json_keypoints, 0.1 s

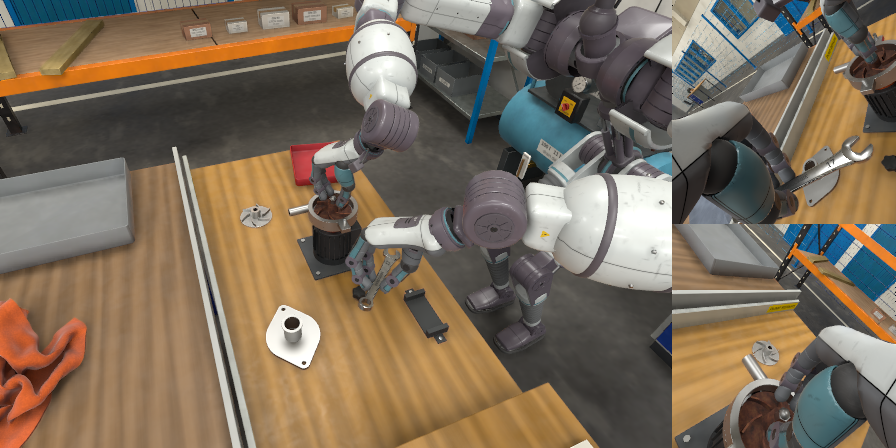R 791 4 896, 0 -2 -100, 49 -87 2, 24, tips 22 36 153, 30 81 154, 5 80 155. L 818 300 942, 20 3 -98, -70 70 -13, 10, tips 21 -43 153, 30 -73 155, 6 -74 154. Base. Camera 1071 723 1528, -27 -68 -68, -93 36 2
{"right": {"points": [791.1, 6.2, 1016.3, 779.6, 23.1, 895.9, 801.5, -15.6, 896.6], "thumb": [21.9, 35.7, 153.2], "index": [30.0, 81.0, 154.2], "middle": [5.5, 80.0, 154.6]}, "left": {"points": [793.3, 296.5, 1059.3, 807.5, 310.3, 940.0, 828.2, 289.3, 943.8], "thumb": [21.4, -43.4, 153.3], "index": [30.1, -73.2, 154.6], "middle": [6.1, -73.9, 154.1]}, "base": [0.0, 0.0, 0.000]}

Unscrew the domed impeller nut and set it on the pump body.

{"right": {"points": [791.0, 6.2, 1011.3, 780.8, 20.6, 891.0, 800.3, -13.1, 891.6], "thumb": [20.9, 39.7, 153.2], "index": [30.0, 77.0, 154.2], "middle": [5.5, 75.0, 154.6]}, "left": {"points": [793.0, 296.6, 1060.2, 810.5, 306.8, 941.5, 824.5, 292.7, 944.1], "thumb": [23.2, -61.0, 147.8], "index": [29.7, -61.9, 150.7], "middle": [6.1, -67.9, 151.9]}, "base": [0.1, 0.0, 0.000]}
